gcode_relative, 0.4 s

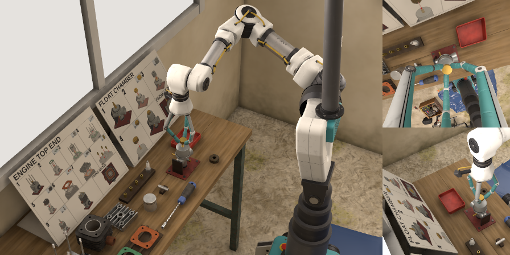R 523 12 145, -1 -1 -100, -83 -56 1, 22, tips 0 -15 199, 16 10 199, -16 9 199. Camera -106 1427 1544, 29 -70 -65, -93 -38 -1

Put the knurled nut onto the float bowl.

G91 G1 X-0.2 Y-0.5 Z-1.1 A0.1 B-0.2 C0.1 S7.5
